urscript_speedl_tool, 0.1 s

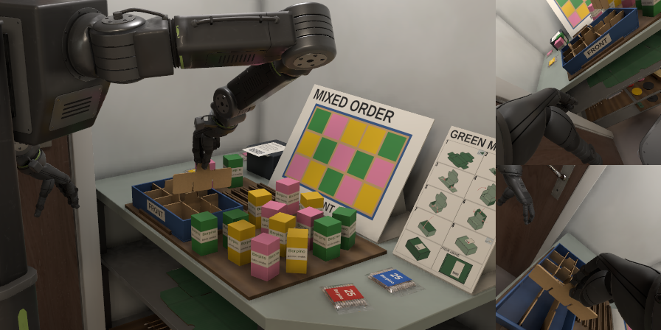R -98 518 1502, -7 100 3, -51 -6 86, 0, tips 13 33 104, 20 44 105, 5 44 105, -9 36 47, -19 35 43. L -433 624 1492, -4 100 -7, -68 -8 -73, 81, tips 13 10 103, 18 -89 104, 3 -90 105, -11 -90 102, -24 -88 86. Base. Camera 678, 0 33 94, 100 0 0

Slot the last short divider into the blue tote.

speedl(in_tool([-0.004, -0.008, 0.093, 0.00, 0.00, 0.00]), a=5) # right
rq_move(255) # right
set_thumb([0.000, 0.000, 0.000]) # right
set_index([0.000, 0.000, 0.000]) # right
set_middle([0.000, 0.000, 0.000]) # right
set_ring([0.000, 0.000, 0.000]) # right
set_little([0.000, 0.000, 0.000]) # right
speedl(in_tool([0.000, 0.000, 0.000, 0.00, 0.00, 0.00]), a=5) # left
rq_move(0) # left
set_thumb([0.000, 0.000, 0.000]) # left
set_index([0.000, 0.000, 0.000]) # left
set_middle([0.000, 0.000, 0.000]) # left
set_ring([0.000, 0.000, 0.000]) # left
set_little([0.000, 0.000, 0.000]) # left
set_base([0.000, 0.000, 0.00])
